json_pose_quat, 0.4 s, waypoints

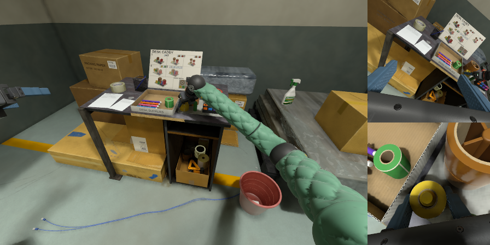R 942 -131 46, 55 20 -81, 35 -94 0, 55. L 602 386 288, 90 -21 -38, -8 -94 33, 110. Base. Camera 147 -11 486, 80 -12 -59, -14 -99 0
{"right": {"position": [0.942, -0.131, 0.046], "rotation": [0.055, -0.937, -0.169, -0.302], "gripper": 0.055}, "left": {"position": [0.602, 0.386, 0.288], "rotation": [0.162, 0.828, 0.055, 0.534], "gripper": 0.110}, "base": [0.000, 0.000, 0.000]}

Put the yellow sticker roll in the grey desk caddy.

{"right": {"rotation": [0.055, -0.937, -0.169, -0.301], "gripper": 0.066}, "left": {"position": [0.602, 0.385, 0.288], "rotation": [0.162, 0.828, 0.054, 0.535]}, "base": [-0.001, 0.000, 0.000]}
